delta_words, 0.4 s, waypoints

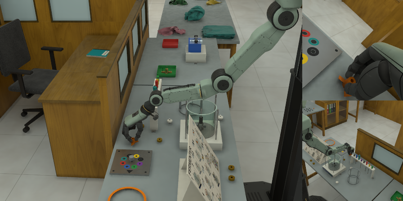R -128 1117 1587, -4 100 -1, -100 -4 -8, 10, tips 20 42 148, 31 70 150, 7 72 150, -13 49 73. Base. Camera 1151, -1 49 87, 100 3 0

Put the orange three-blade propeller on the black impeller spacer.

R right 5 up 25 close 10t502515495i498492497m500492497r500501496 B500500499
